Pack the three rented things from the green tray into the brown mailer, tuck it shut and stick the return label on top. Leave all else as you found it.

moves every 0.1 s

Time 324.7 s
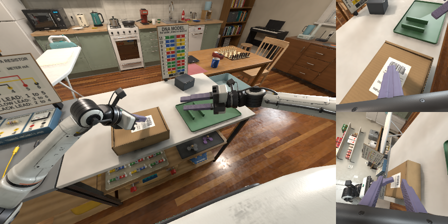C546 R516585345406530519532594512049e628542280 L471606340538574556583500444000e401584250 E483546

L520502508
L512509505
L506511502
L502511500
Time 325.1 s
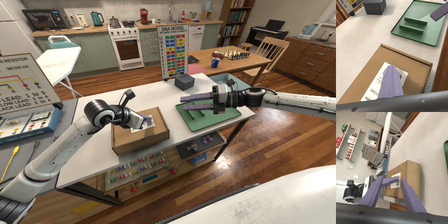C546 R516585345406530519532594512049e628542280 L477608342538574555583500444000e405586253 E483546

L500506500
hold
hold
hold
L495492498
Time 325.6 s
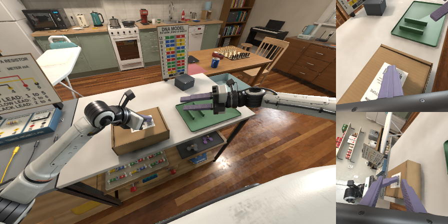C546 R516585345406530519532594512049e628542280 L477609342538574556583500444000e405586252 E483546

L489478495499500501510
L482469490
L475472482499500500520
L466475473e474492479
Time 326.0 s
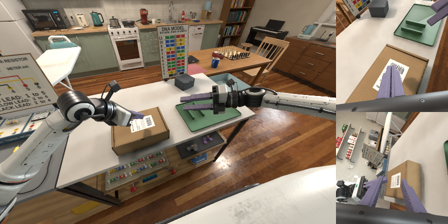C546 R516585345406530519532594512049e628542280 L468596336537574556583500444012e399581251 E483546

L459476466500500500529
L455478460
L454480458499501500510
L457483460
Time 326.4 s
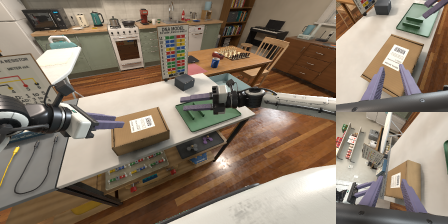C546 R516585345406530519532594512049e628542280 L448587319538574556583500444040e384577234 E483546

L462486465500500500510
L471490474500500500500
L481494482
L491497491
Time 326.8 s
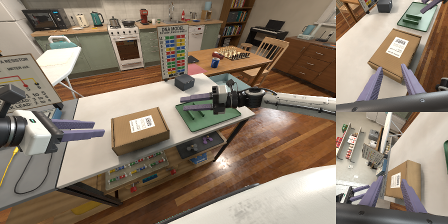C546 R516585345406530519532594512049e628542280 L437583308537574556583500444050e375569217 E483546

hold
hold
hold
hold
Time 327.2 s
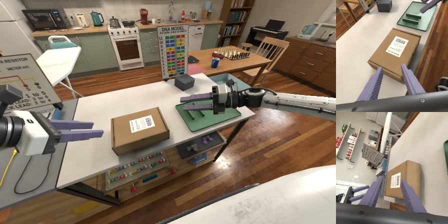C546 R516585345406530519532594512049e628542280 L437583308538574556583500444050e375569216 E483546

hold
hold
hold
hold
